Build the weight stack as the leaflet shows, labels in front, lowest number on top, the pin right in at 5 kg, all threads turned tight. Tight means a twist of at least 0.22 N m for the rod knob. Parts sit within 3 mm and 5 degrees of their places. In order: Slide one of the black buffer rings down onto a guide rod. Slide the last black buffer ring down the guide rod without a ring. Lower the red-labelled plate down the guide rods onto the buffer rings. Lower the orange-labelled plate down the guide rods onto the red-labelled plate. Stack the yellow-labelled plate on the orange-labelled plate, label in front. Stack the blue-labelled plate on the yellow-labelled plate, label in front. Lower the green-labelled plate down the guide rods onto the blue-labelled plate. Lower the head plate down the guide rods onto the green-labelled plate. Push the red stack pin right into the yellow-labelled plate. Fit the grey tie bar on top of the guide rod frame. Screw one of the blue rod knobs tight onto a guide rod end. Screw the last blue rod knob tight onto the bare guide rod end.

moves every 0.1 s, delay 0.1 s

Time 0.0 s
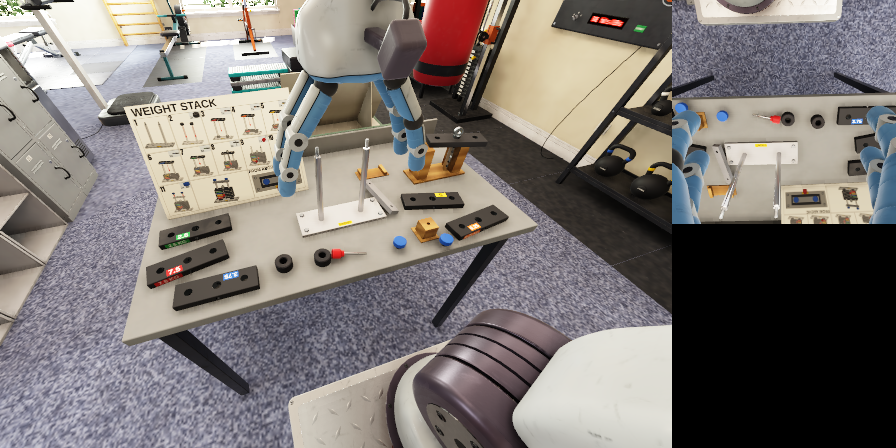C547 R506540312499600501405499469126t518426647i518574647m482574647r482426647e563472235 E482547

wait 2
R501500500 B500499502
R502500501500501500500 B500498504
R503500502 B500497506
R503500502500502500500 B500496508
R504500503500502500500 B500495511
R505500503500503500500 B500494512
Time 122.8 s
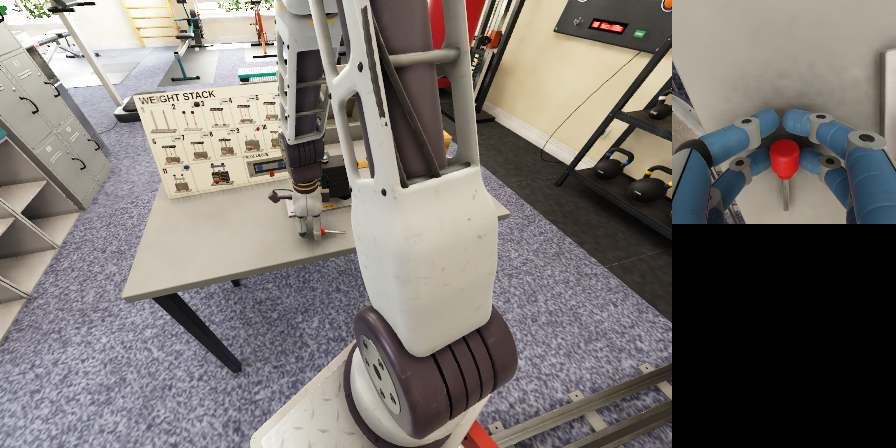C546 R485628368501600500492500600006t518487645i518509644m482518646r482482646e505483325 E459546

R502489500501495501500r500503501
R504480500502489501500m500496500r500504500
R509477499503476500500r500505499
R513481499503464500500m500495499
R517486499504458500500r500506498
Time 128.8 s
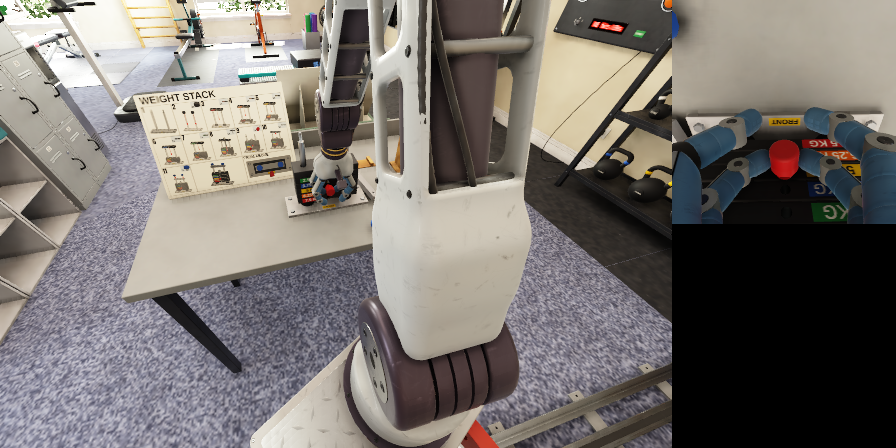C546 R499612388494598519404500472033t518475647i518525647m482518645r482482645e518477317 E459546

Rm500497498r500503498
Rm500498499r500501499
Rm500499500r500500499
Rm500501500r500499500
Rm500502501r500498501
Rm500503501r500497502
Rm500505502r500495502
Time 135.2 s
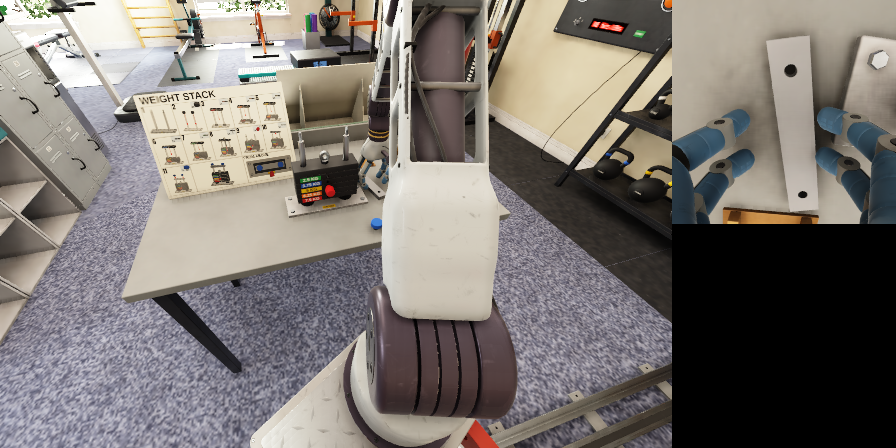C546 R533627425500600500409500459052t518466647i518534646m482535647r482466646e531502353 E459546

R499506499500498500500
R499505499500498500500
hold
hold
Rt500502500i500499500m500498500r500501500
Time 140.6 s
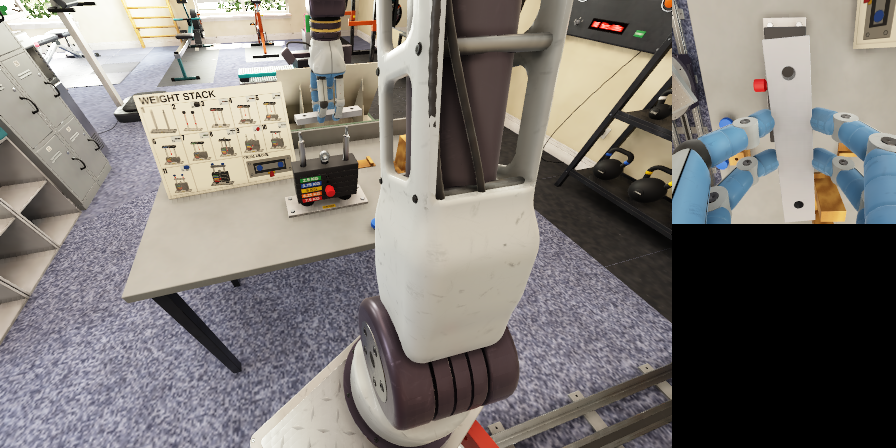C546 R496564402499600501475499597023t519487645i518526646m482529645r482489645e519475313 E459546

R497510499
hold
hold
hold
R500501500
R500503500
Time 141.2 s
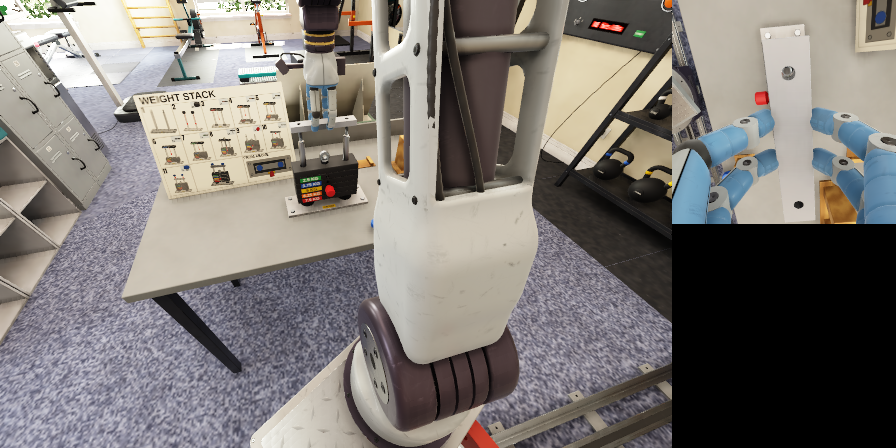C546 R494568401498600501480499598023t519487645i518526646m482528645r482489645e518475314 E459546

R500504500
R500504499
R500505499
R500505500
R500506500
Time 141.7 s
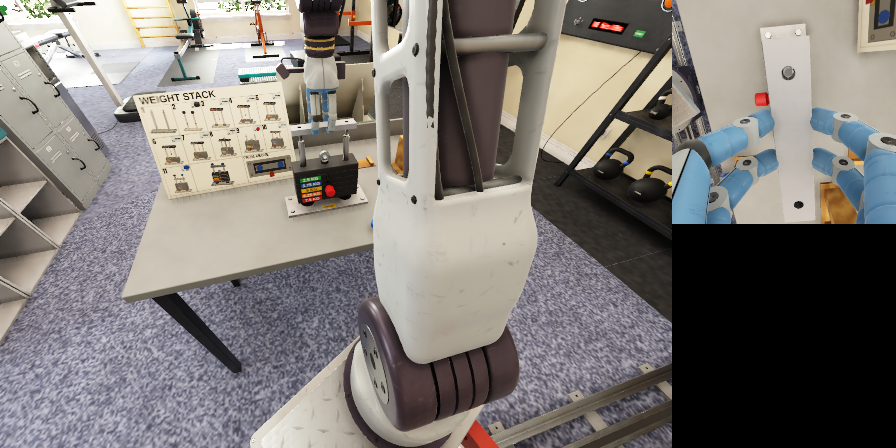C546 R494570401498600501480499598023t519487645i518526646m482528645r482489645e518476314 E459546

R500505500
R500505500
R500505500
R500506500
R500505500
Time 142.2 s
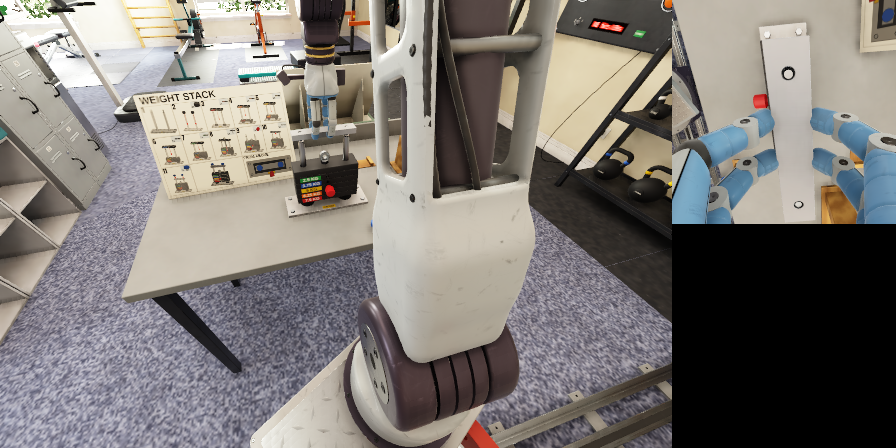C546 R494573401498600501480499598023t519487645i518526646m482528645r482489645e518476315 E459546

R500504500
R500502500
hold
hold
R500500500t500523488i500461480m500462483r500534479
Rt500511496i500481494m500481495r500517493
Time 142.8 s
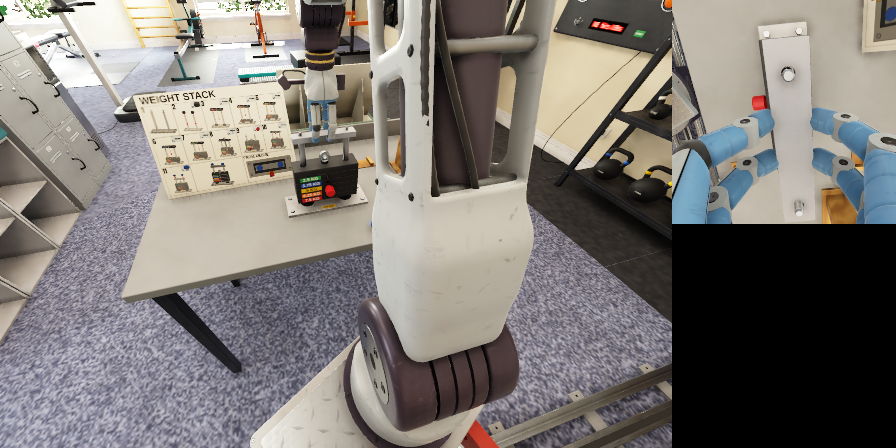C546 R494575401498600501480499598023t519487645i518526646m482528645r482489645e517476316 E459546

Rt500499500i500500501m500500501r500501500
Ri500501500m500501500r500500499
Rr500500499
Rt500500499i500500499m500500499r500500499
Rt500499500i500501500m500501500r500499500
Rt500493500i500505500m500505500r500494500
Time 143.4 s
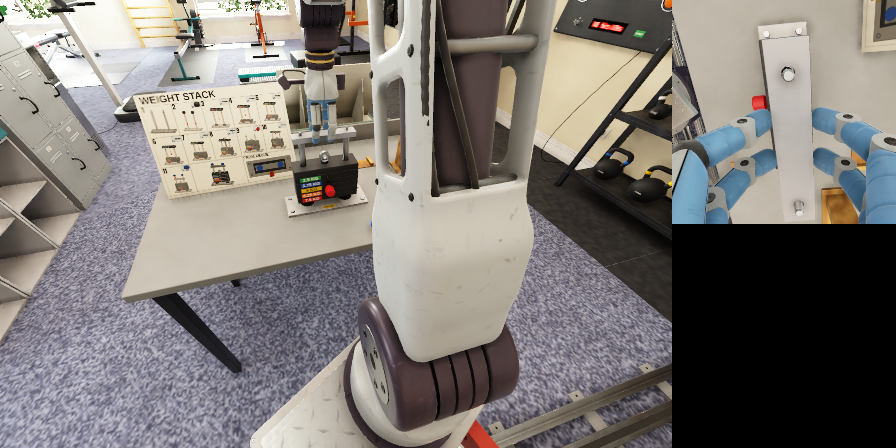C546 R494575401498600501480499598028t519484645i518529646m482531646r482487645e517476316 E459546

Rt500484501i500510501m500510501r500484501
Rt500483501i500511501m500512501r500480501
Rt500487501i500509500m500510501r500483501
Ri500504500m500505500
Ri500501500m500501500
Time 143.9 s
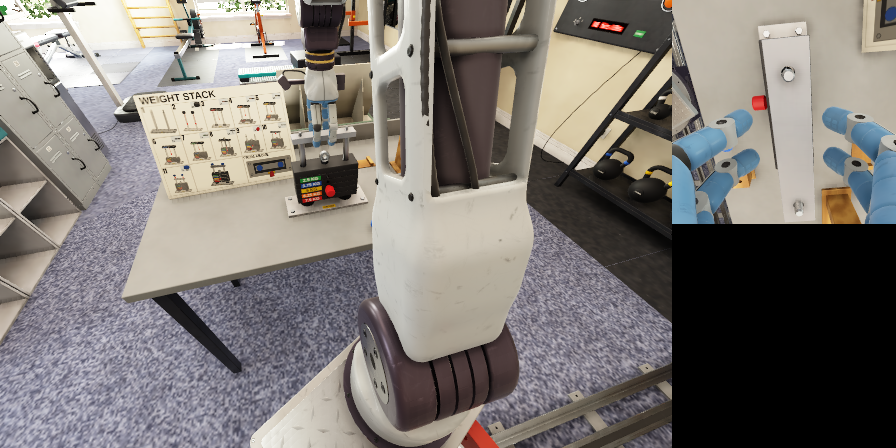C546 R494575401498600501480499598057t519466646i518539647m482543647r482468647e517476316 E459546

Ri500499500m500498500
Ri500498500
Ri500497500m500497500
Ri500497500m500497500
Ri500497500m500497500
R501491499m500497500
R502479499500498500500t500501500i500499500m500499500r500501500
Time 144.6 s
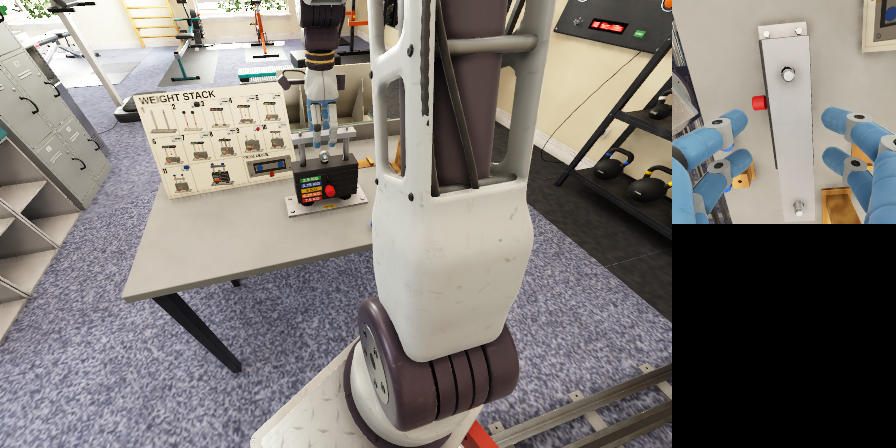C546 R494575401498600501480499598057t519464647i518537647m482540647r482464647e517476316 E459546

R509476493500490500500t500504500i500496500m500497500r500504500
R519484486500480500500t500505500i500495500m500494500r500505500
R531492478500470500500t500505500i500495500m500490500r500505500
R538498473500462499500t500505500i500494500m500495500r500505500
R541501470500457499500m500495500
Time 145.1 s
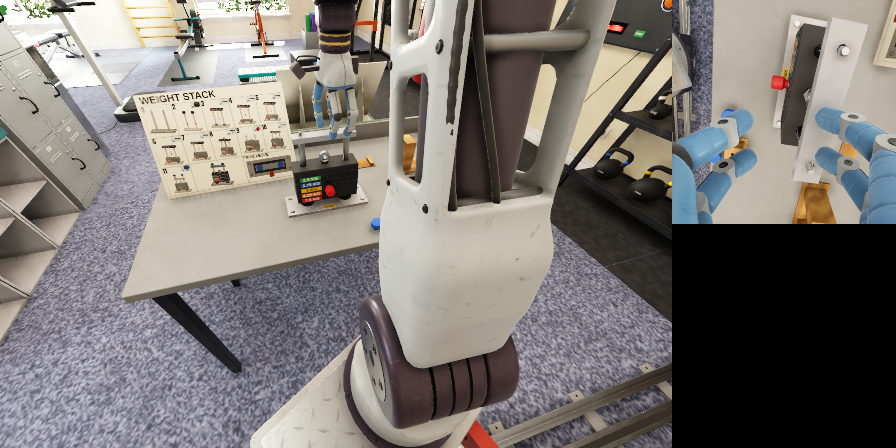C546 R503567394498600501449498586047t519469647i518532647m482533647r482469647e521473308 E459546

R541503470500456499500t500505499i500493499m500494499r500506499
R539507472500456499500t500500499i500499500m500497500r500501500
R534512475500456499500t500499500i500499500m500498500
R528519479500455500500i500501500
R523524482500455500500
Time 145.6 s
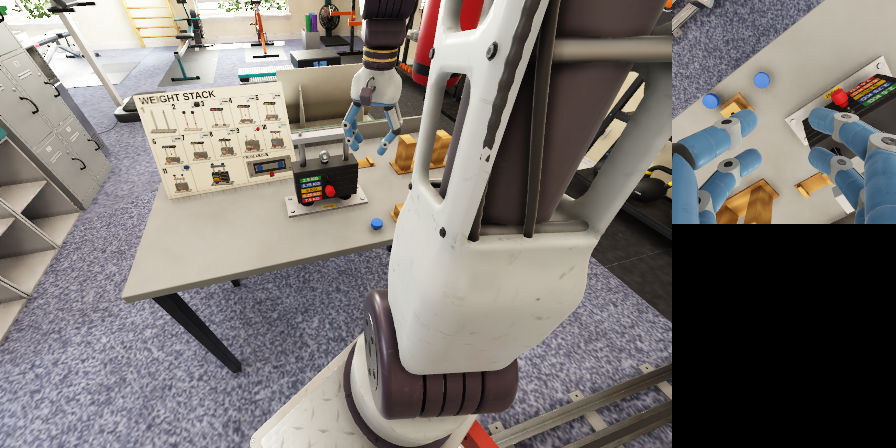C546 R523571380499600501403499524039t519472646i518527647m482528647r482473647e527469294 E459546

R518532486500455499500
R513537490500456499500
R508544495500456499500
R503548497500456499500
R501551499500457500500
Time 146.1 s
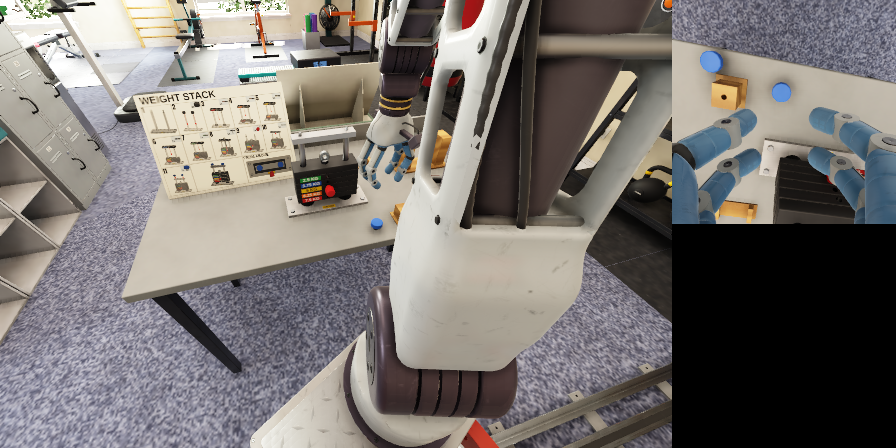C546 R531590375500600501415500447040t519472647i518528647m482528647r482472647e529470297 E459546

R500550499500459500500
R500545500500467500500
R499538500500476500500
R500531500500486500500
R500525499501493500500
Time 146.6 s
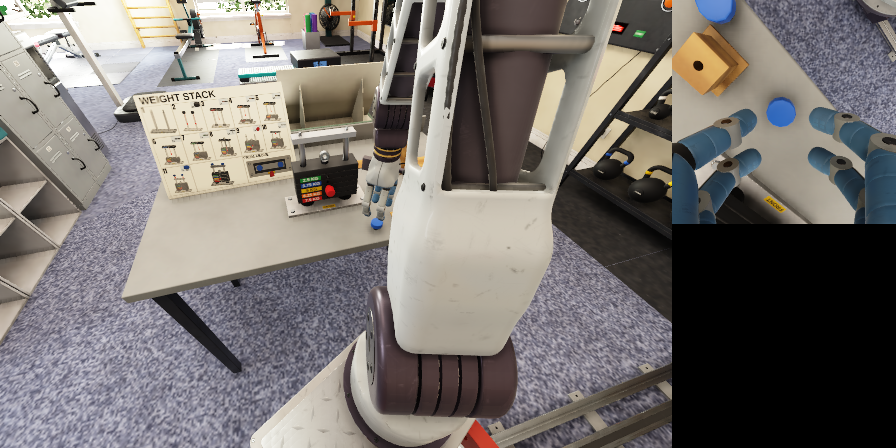C546 R531613375500600500459500409040t519472647i518528647m482528647r482472647e529476315 E459546

R500516500501497500500
R500507500
hold
hold
R501508500
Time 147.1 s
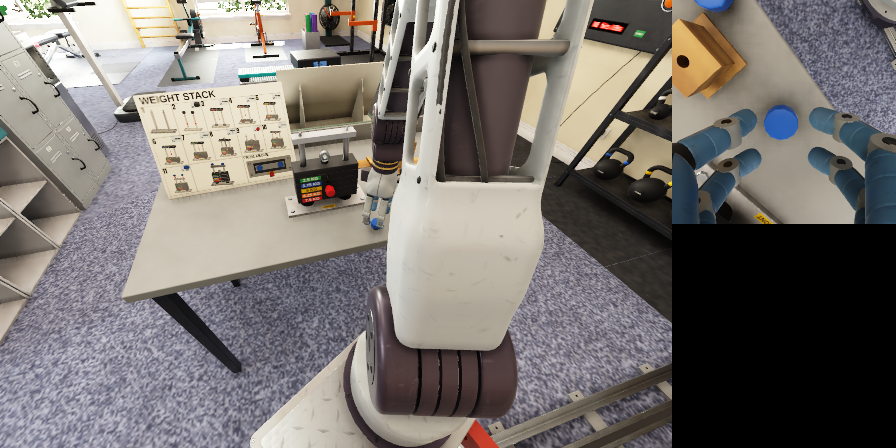C546 R531619375500600500463500407040t519472647i518528647m482528647r482472647e529478321 E459546

R503516501
R502519501
R501515501
R500509500
hold
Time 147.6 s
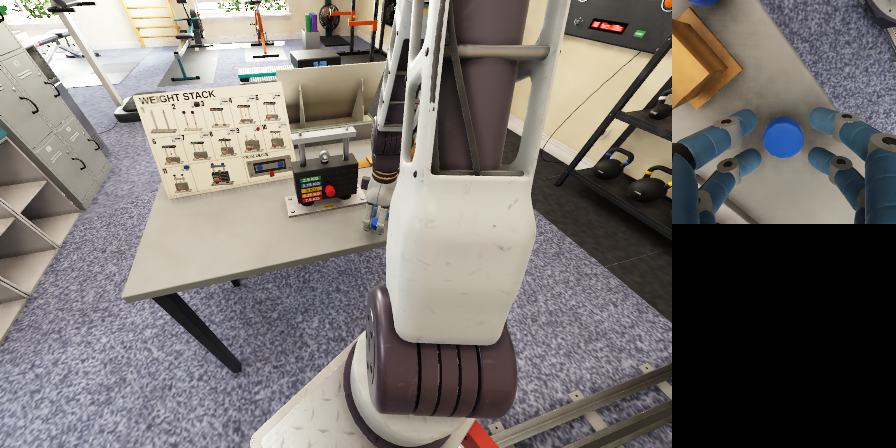C546 R531626375500600500463500407040t519472647i518528647m482528647r482472647e530481327 E459546

R500500500
Rt500502500i500498500m500498500r500502500
Rt500505500i500495500m500494500r500505500
Rt500508500i500491500m500491500r500509500
Rt500510500i500489500m500489500r500511500
Ri500495500m500494500r500505500
Rt500505500i500495500m500494500r500505500
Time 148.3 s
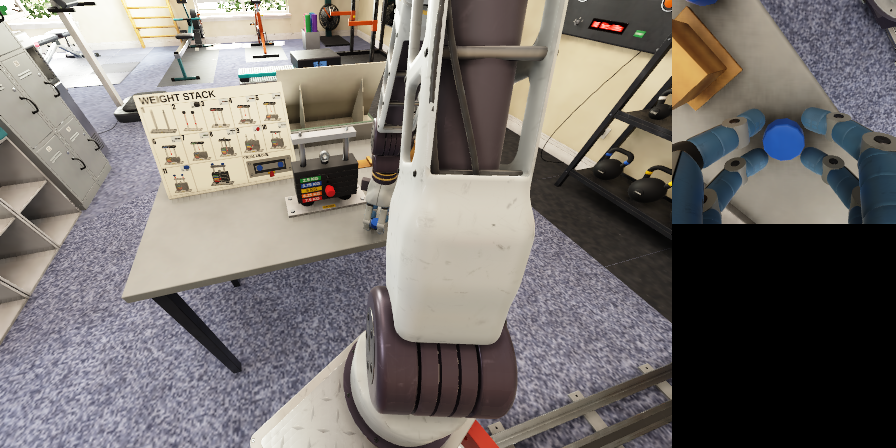C546 R531626375500600500463500407024t519480647i518520647m482520647r482480647e530482328 E459546

Rt500501499i500497499m500497499r500503499
Rt500505498i500491497m500491497r500509497
Rt500502500i500498500m500499500r500502500
Rt500503500i500496499m500495499r500504499
Rt500506498i500491497m500490497r500510497
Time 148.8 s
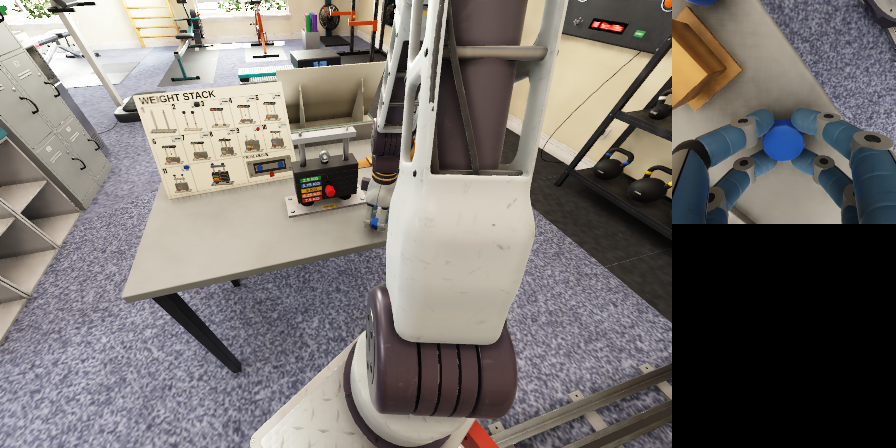C546 R531626375500600500463500407013t519485646i518514646m482513646r482486646e530482328 E459546

Rt500510496i500484493m500484493r500515493
Ri500486494m500486494r500514494
Rt500507497i500489495m500489495r500512495
Ri500490496m500491496r500510496
Rt499505498i500491497m500492497
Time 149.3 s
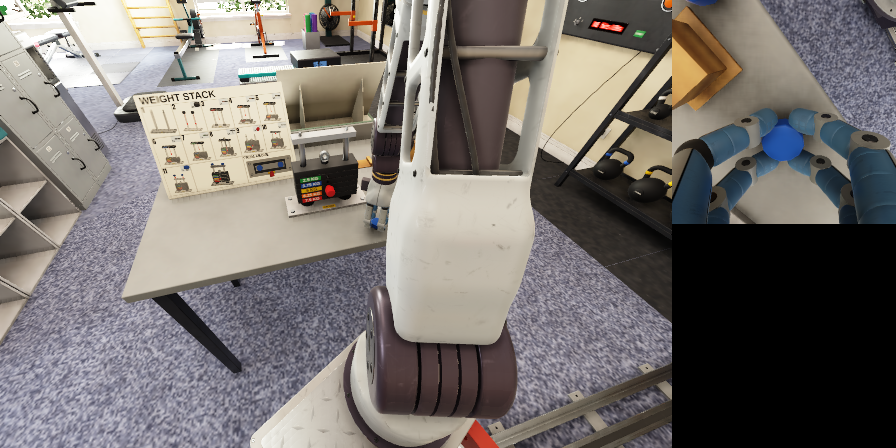C546 R531626375500600500463500407008t519488645i518512645m482510645r482488645e530482328 E459546

hold
R500498500i500491496
R500487500m500492497
R500474500500499500500t499504498i500492497m500493497r500509497
R500460500500497500500r500508497
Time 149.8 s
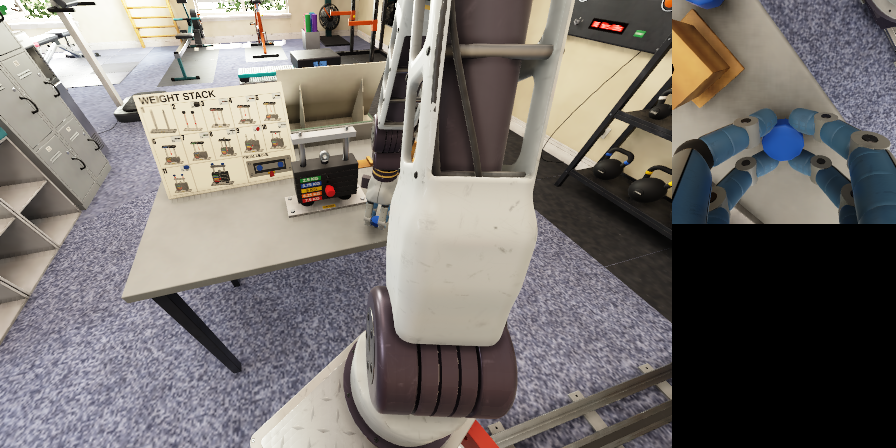C546 R531623375500600501463500407008t519487645i518512645m482511645r482488645e530481326 E459546

R499451500499495500500
R493448499499493500500t500506498i500491497m500492497r500510496
R484450499500491500500i500490496m500490496r500512495
R472457498500491500500t499507497i500489495
R462463497500491500500i500490495r500511495
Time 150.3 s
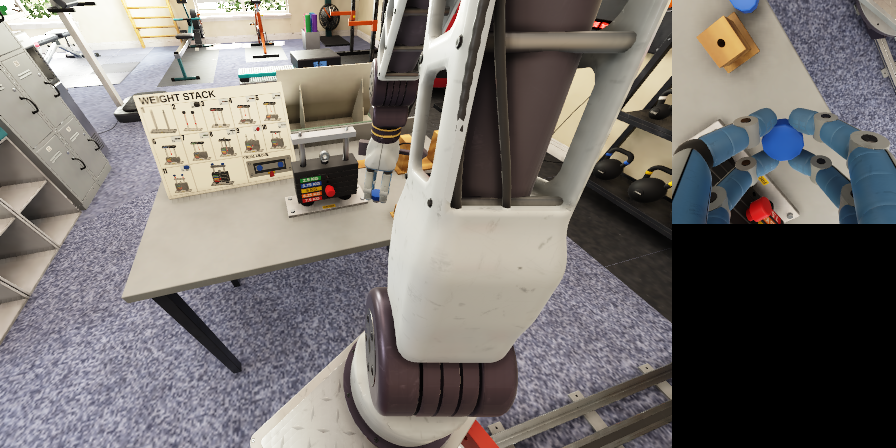C546 R527598374500600501475501403008t519487645i518512645m482511645r482488646e528472306 E459546

R456469497499491500500t499505498i500491496m500492497r500510496
R454471498499491500500
R454473505499491500500
R455472512500490501500t499506497m500491496r500511495
R459473521500490501500
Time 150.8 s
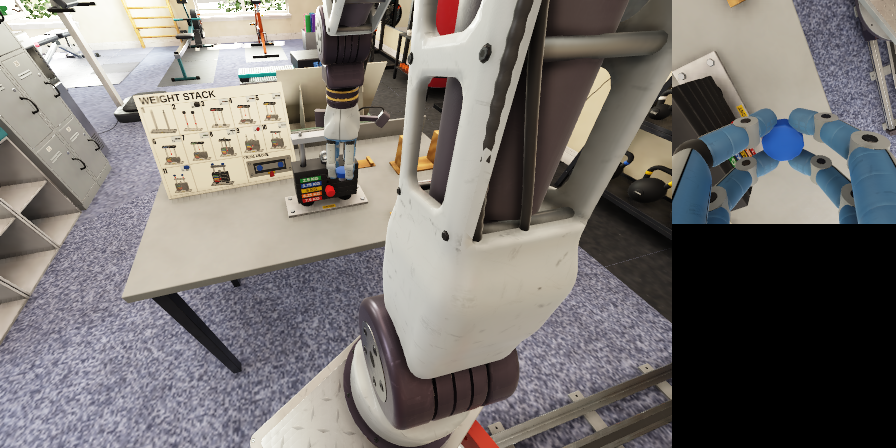C546 R504582375501600500491500400008t519487645i518512645m482511645r482488646e523470296 E459546

R463472528500490501500
R467473535500491501500t499507497i500489495m500489495r500512494
R471474538500492501500i500488495r500513494
R475478537500492500500m500488495
R480482533500493500500t499508497
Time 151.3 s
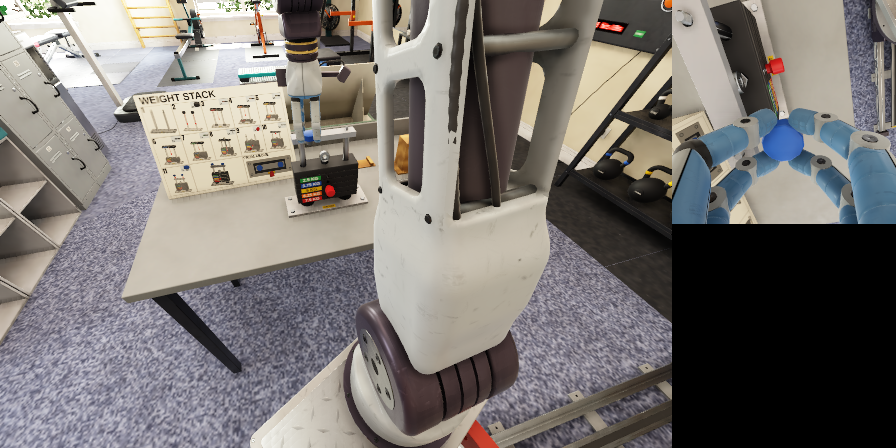C546 R486567390500600500507500400008t519487645i518512645m482511645r482488645e517473305 E459546

R486494524500495500500
R491504514500497501500
R496506505
R499502502
hold
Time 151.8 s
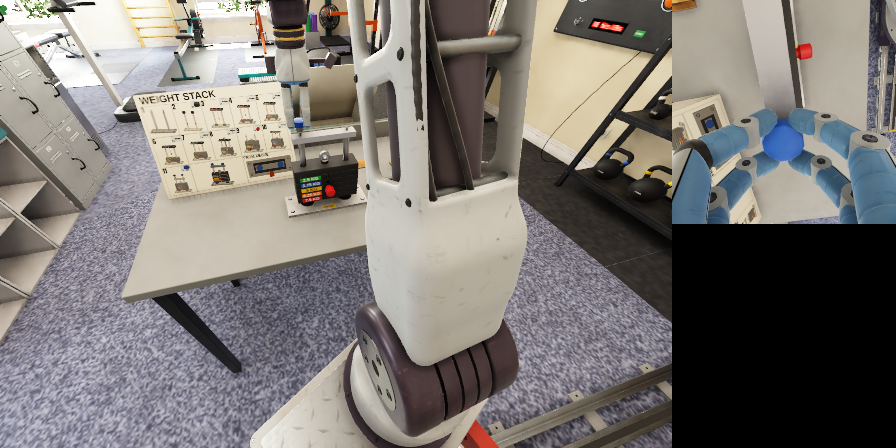C546 R480566399500600500514500401008t519488645i518512645m482511645r482488645e513476315 E459546

R500500500
hold
R500502500
R500504500
R500505500
R500505500500504500500
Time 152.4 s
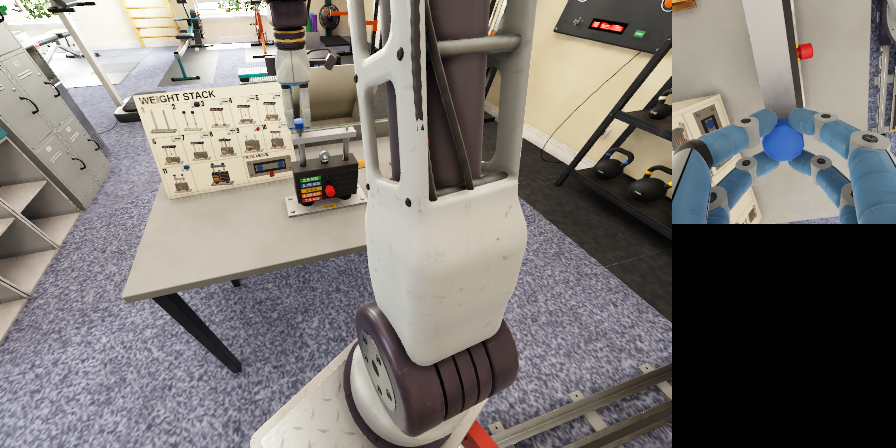C546 R480567399500600500514500401008t519488645i518512645m482511645r482488645e513477315 E459546

R500503500500525499500
R500501500500548499500
R500501501501560499500
R500500501501562500500
R500500501500562500500
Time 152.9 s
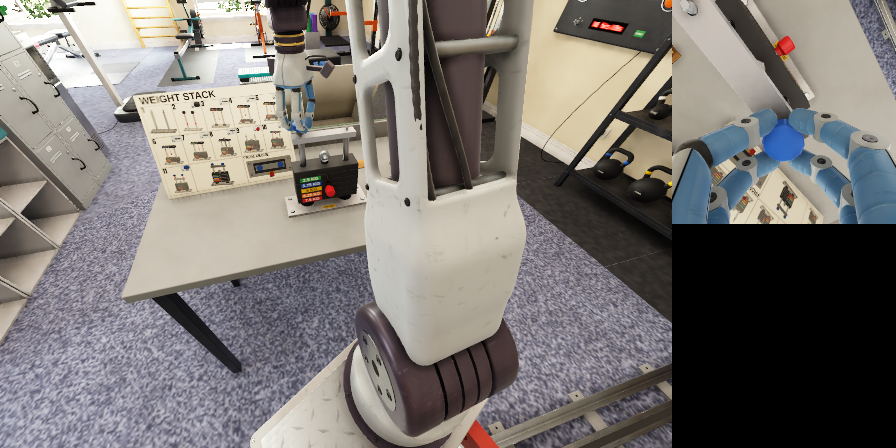C546 R480568399500600500459500409008t519488645i518512645m482511645r482489645e513477315 E459546

R500500501500562500500
R500500501500562499500
R500500501500563499500
R500500501500563499500
R501500501501562499500
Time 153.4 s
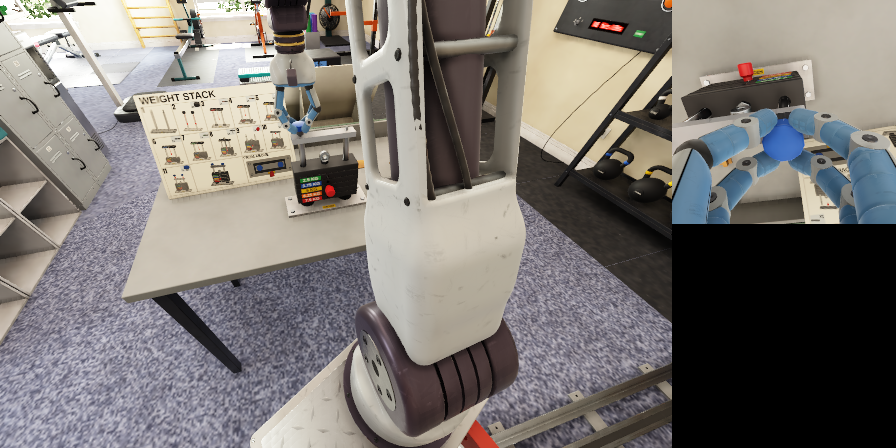C546 R480568399500600500400500497008t519488645i518512645m482511645r482489645e513477315 E459546

R501500500501562500500
R501500500501563500500
R501500500500563500500
R500500500500562499500
R500500500500562499500
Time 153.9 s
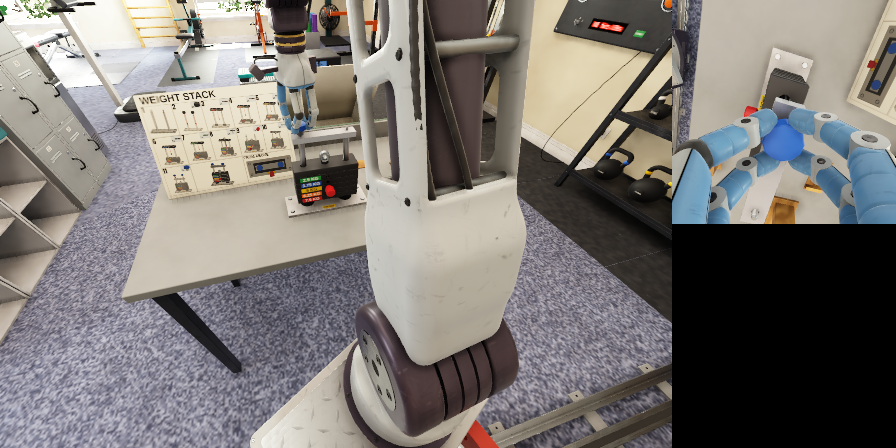C546 R480568399500600500454500589008t519488645i518512645m482511645r482489645e513477315 E459546

R500500500500562500500
R500500500500563500500
R500500499500563499500
R500500499501562499500i501488495m501488495r501512495
R500500500501562499500
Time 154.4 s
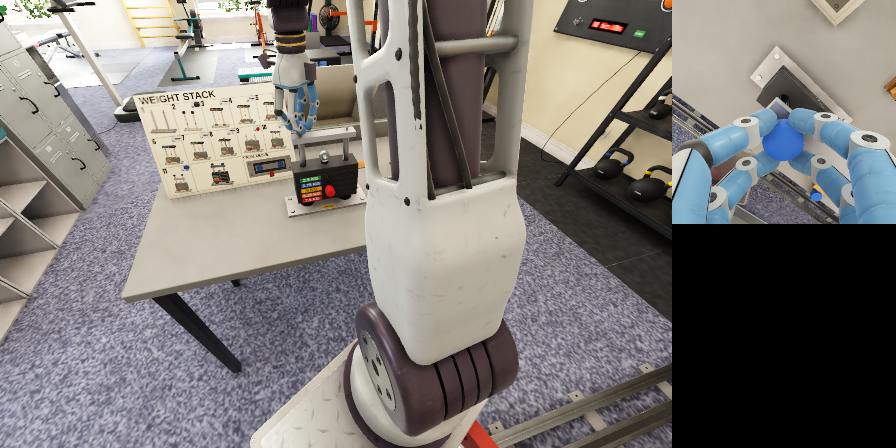C546 R480568399500600500560501580008t519488645i518512645m482511645r482489645e513477315 E459546

R500500500500562499500
R500500500500563500500
R499500500501563500500
R499500500500563499500t500506498i501491497m501491497r501509497
R499500500500562499500t500502499i500497499m500497499r500503499
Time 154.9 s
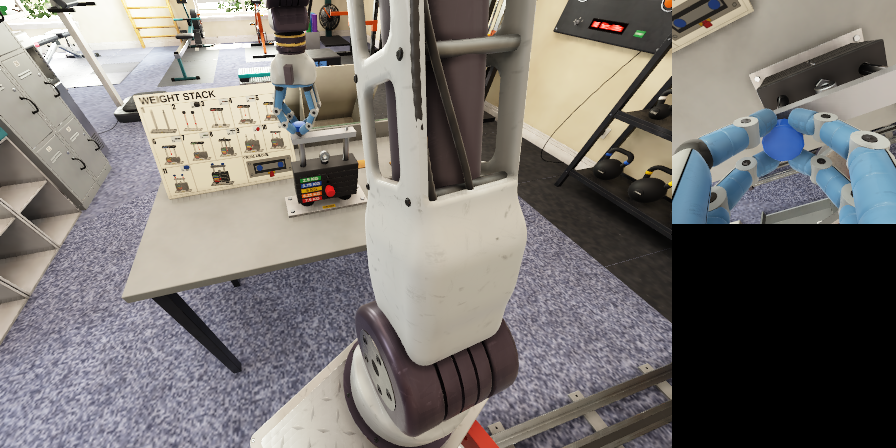C546 R480568399500600500598501481008t519488645i518512645m482511645r482488645e513477315 E459546

R500500500500558499500t500499500i500500499m500500499r500499500
R500500500501538500500i500500499m500501500
R500500500500515500500t500499500i500501500r500499500
Rt500499500m500501500r500499500
Rt499497500i500503500m500503500r500497500
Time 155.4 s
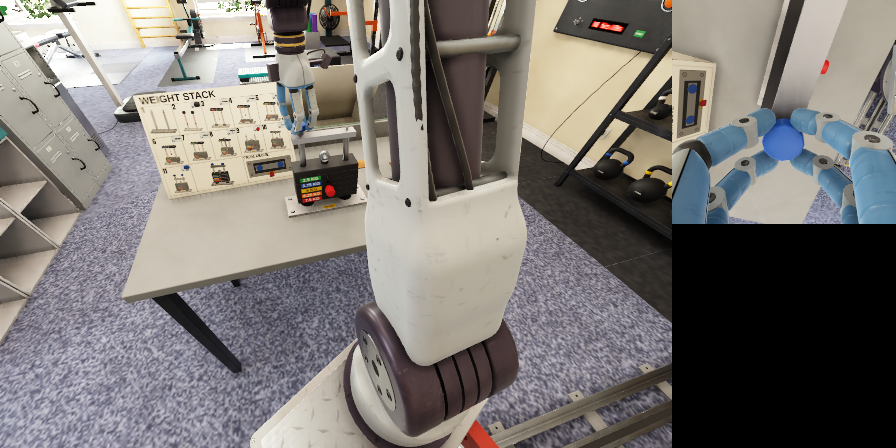C546 R480568399500600500556500417011t519486645i518513645m482513646r482487645e513477315 E459546

Rt499495500i500505500m500505500r500495500
R500500500500494500500t499495500i500505500m500505500r500495500
R500500500500473500500t500498500m500503500r500496500
R500500500500451500500m500503500
R500500500500440501500t500499501i500502501m500502501r500498501
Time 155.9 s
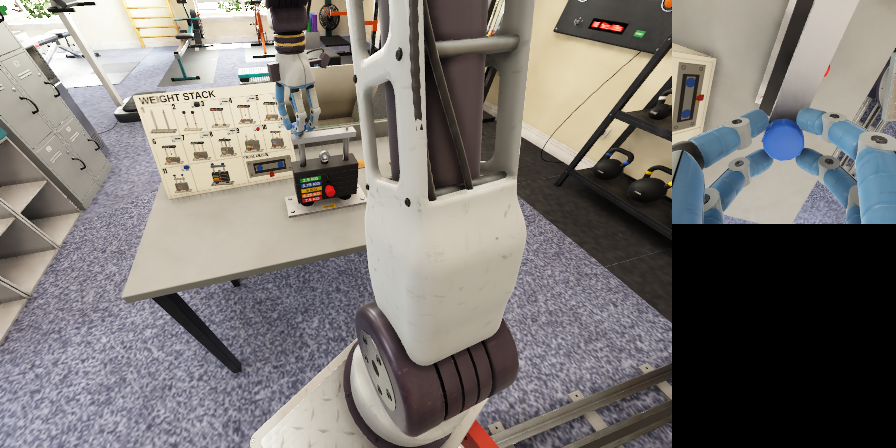C546 R480568399500600500568500427021t518481645i518518645m482518646r482482645e513477315 E459546

R500500500500438501500m500502501
R501500500499438501500m500502501
R501500500499437500500r500499500
R500500501500437500500t500499500i500501500
R500500500500438501500
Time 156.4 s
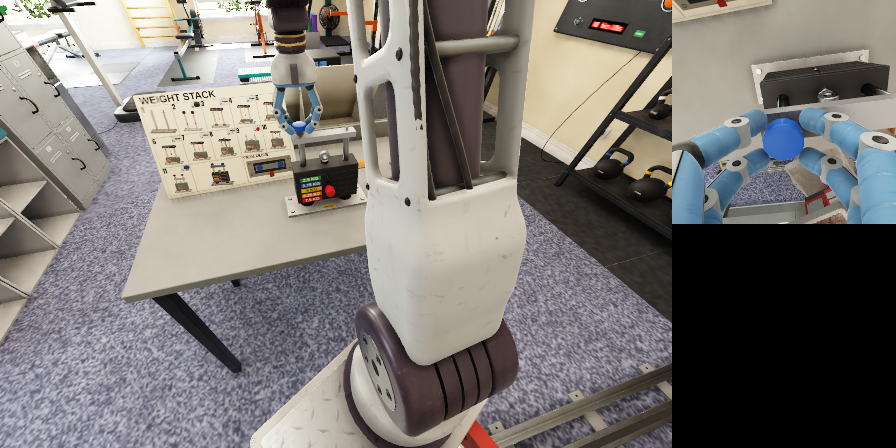C546 R481568399500600500596500528024t518480646i518520646m482520647r482480646e513477315 E459546

R500500500500438501500
R500500500499438501500
R500500501499437500500
R500500501500438500500
R500500500500438501500
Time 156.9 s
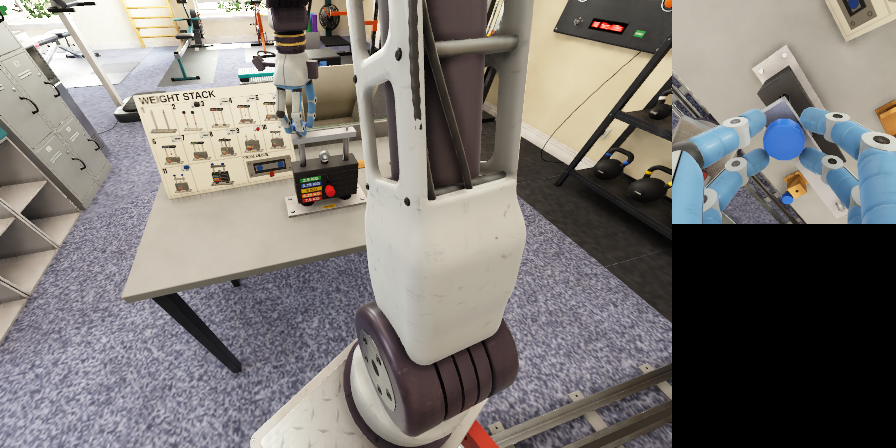C546 R480568399500600500517500599026t518479646i518521646m482521647r482479646e513477315 E459546

R500500500499438501500
R500500501499437500500
R499500501500437500500
R499500500500438501500
R500500500499438501500
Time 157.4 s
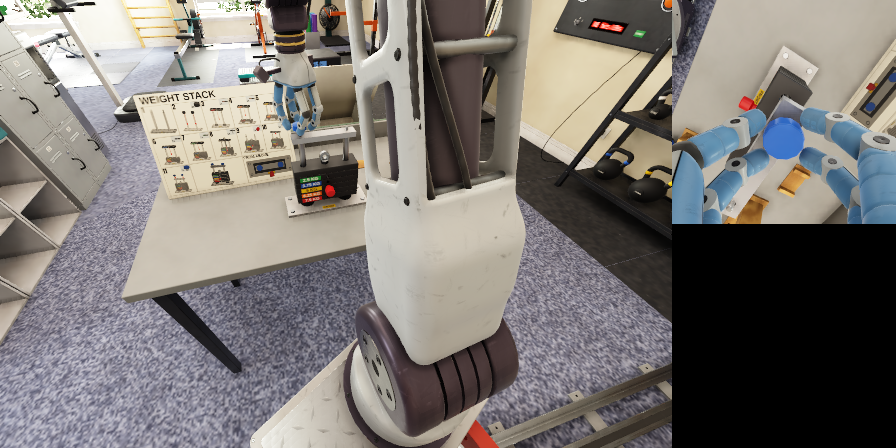C546 R480568400500600500418500558026t518479646i518521646m482521647r482479646e513477315 E459546

R500500500499438500500
R499501500500438500500
R499500499500437501500
R500500499500437501500t500501500i500498500m500498500r500501500
R501500500499438500500t500504500i500496500m500495500r500504500
